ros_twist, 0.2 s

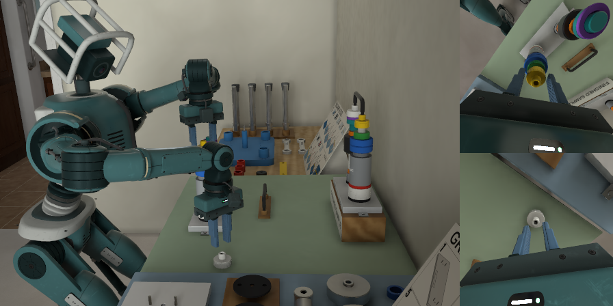R 439 -288 69, -1 1 -100, -72 -70 0, 26. L 375 -60 234, 0 0 -100, 86 51 0, 44. Base. Camera 577 -1297 596, -10 95 -29, 99 9 -5

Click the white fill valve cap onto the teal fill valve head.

right_twist: {linear: {x: 0.004, y: 0.004, z: -0.099}, angular: {x: 0.00, y: 0.00, z: 0.00}}
right_gripper: {position: 0.026}
left_twist: {linear: {x: 0.001, y: -0.001, z: -0.002}, angular: {x: 0.00, y: 0.00, z: 2.02}}
left_gripper: {position: 0.044}
cmd_vel: {linear: {x: 0.000, y: 0.000}, angular: {z: 0.00}}
